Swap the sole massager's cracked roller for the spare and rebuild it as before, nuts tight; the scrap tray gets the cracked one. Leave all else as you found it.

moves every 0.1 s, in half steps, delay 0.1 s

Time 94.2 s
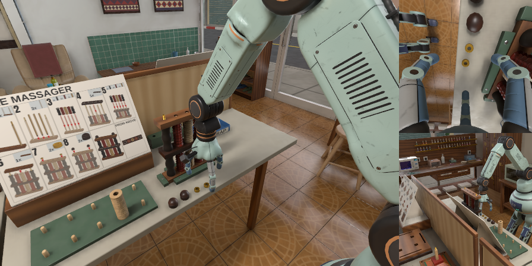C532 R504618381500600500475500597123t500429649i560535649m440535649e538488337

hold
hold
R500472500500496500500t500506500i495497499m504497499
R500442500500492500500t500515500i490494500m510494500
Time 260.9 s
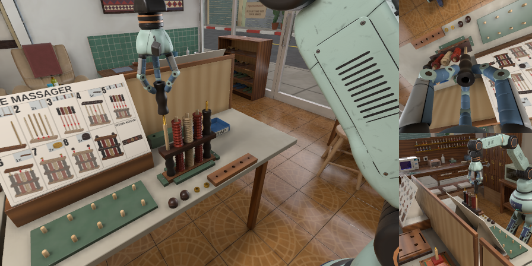C532 R471545391500600500404500526027t500478646i519511646m481511646e534487331

R500510500502500502500
R500510500
R500510500
R500510500
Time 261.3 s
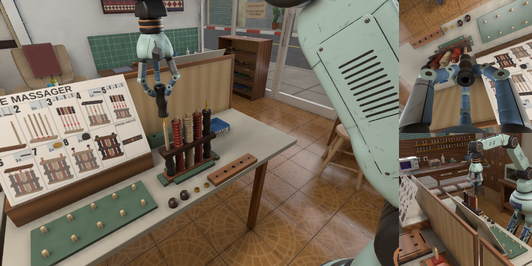C532 R471547391500600501404499526027t500478646i519511646m481511646e534486331

R500512500
R500512500i486491493m515492493
R500512500
R500510500
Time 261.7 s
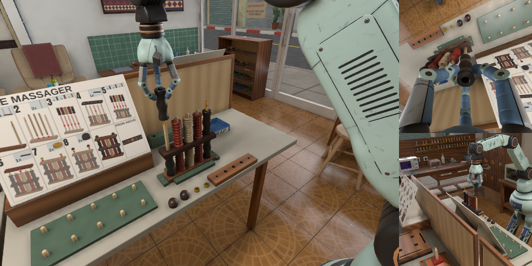C532 R471550391500600501404499526027t500478646i519511646m481511646e534486331

R500510500t500508497i491494496m510494496
R500512500
R500512500
R500510500
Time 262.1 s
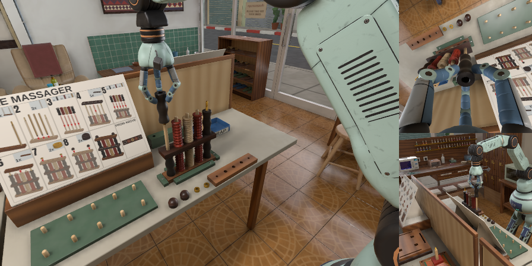C532 R471553391500600501404499526028t500478646i520511646m481511646e534486331

R500510500
R500510500
R500512500
R502512500
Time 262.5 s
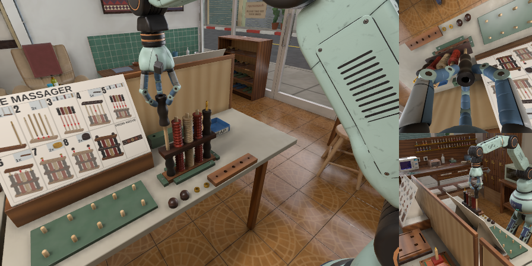C532 R471554391500600501404499526028t500478646i520511646m481511646e534487331

R502508500
R500502500
hold
hold
R500522498
